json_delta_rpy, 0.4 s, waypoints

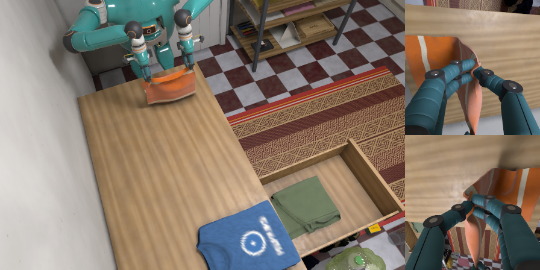R 557 -112 1065, 21 1 -98, -98 2 -21, 0, tips 0 -8 146, 12 6 146, -12 7 147. L 557 90 1059, 19 0 -98, 98 -2 19, 0, tips 0 8 145, 12 -5 146, -12 -6 146. Base. Camera 1502 -203 2103, -48 17 -86, 38 93 -2

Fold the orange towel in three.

{"right": {"position": {"x": 28.8, "y": 0.1, "z": 4.9}, "rotation": {"roll": 0.0, "pitch": 0.4, "yaw": -0.1}, "thumb": {"thumb_x": 0.0, "thumb_y": 27.6, "thumb_z": -16.6}, "index": {"index_x": 0.0, "index_y": -19.4, "index_z": -9.9}, "middle": {"middle_x": 0.0, "middle_y": -23.1, "middle_z": -11.3}}, "left": {"position": {"x": 26.2, "y": -0.2, "z": 4.4}, "rotation": {"roll": 0.0, "pitch": 0.5, "yaw": 0.4}, "thumb": {"thumb_x": 0.0, "thumb_y": -26.4, "thumb_z": -15.8}, "index": {"index_x": 0.0, "index_y": 19.2, "index_z": -10.2}, "middle": {"middle_x": 0.0, "middle_y": 19.0, "middle_z": -9.7}}, "base": {"forward": 0.0, "left": -0.5, "turn_left": 0.0}}
